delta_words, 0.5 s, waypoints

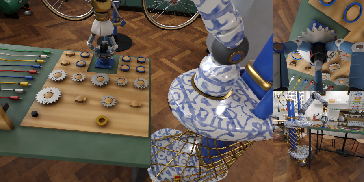R -109 468 708, 0 100 0, -6 0 -100, 36, tips 0 -26 132, 22 13 132, -23 13 132. Base. Camera 1401, 5 71 70, 100 -8 0

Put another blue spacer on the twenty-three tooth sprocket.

R up 11 tipaway 0 open 9t500494500i505503500m495503500 B500500500
